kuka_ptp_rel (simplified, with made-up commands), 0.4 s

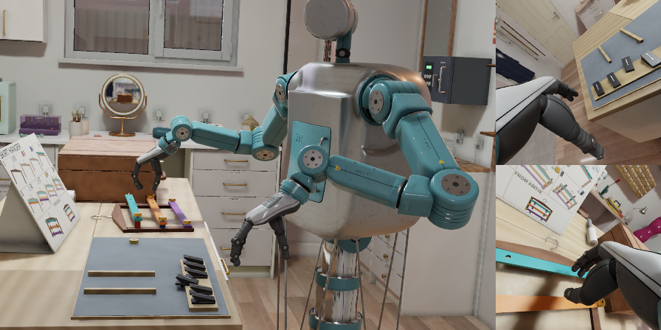R joints -12 48 26 102 31 -71 33, 376 -587 104, 0 -1 -100, 77 -63 0, 34, tips 15 22 124, 24 71 126, 7 71 125. L joints 3 57 -17 135 28 -76 46, 380 291 125, 0 0 -100, -100 0 0, 96, tips 15 12 123, 21 -106 124, 4 -106 125. Torso joints 409. Base. Camera 983 1526 530, -41 -90 -15, -91 41 5

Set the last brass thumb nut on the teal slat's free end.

R: PTP_REL {A1 8.70, A2 -3.32, A3 -13.45, A4 8.03, A5 -7.58, A6 -7.36, A7 7.30}
